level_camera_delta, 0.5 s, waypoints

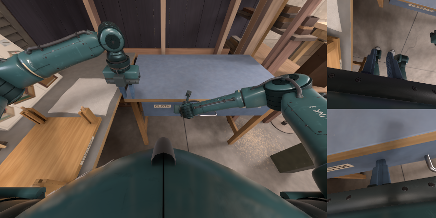R 114 531 455, 1 72 69, 100 -2 1, 0. L -143 309 335, -1 100 0, 100 1 -1, 24. Base. Head 0 50. Camera 1242, 0 77 64, 100 0 0

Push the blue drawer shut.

R500496516502500500501 L500500500 B500500500
